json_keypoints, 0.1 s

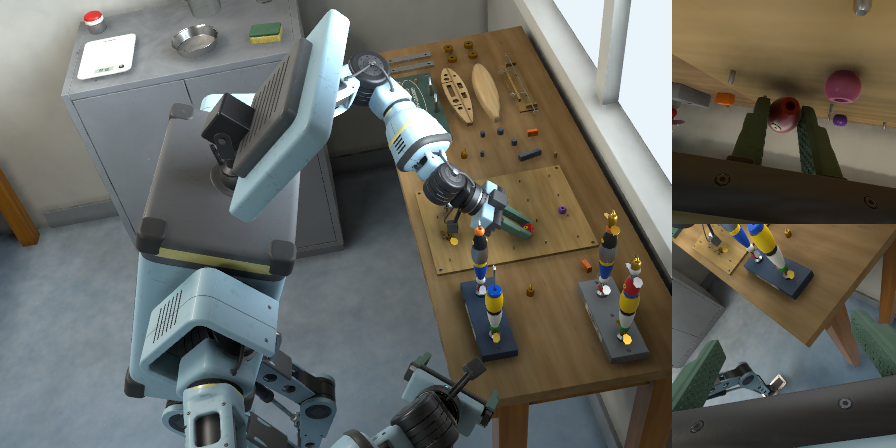R 419 -276 1070, 27 75 -60, 83 -50 -26, 110. L 603 212 892, 80 -17 -58, 22 98 2, 25. Base. Camera 392 -972 2126, -12 71 -70, 99 1 -15
{"right": {"points": [386.6, -366.6, 1142.9, 364.9, -243.9, 1087.2, 472.4, -309.0, 1053.8]}, "left": {"points": [507.7, 232.4, 962.0, 608.2, 234.1, 892.7, 598.1, 189.8, 892.0]}, "base": [0.0, 0.0, 0.000]}

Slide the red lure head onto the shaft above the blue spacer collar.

{"right": {"points": [386.3, -366.4, 1143.2, 364.6, -243.7, 1087.5, 472.1, -308.8, 1054.1]}, "left": {"points": [507.3, 232.0, 992.2, 607.2, 231.4, 922.7, 598.2, 191.6, 922.1]}, "base": [0.0, 0.2, 0.000]}
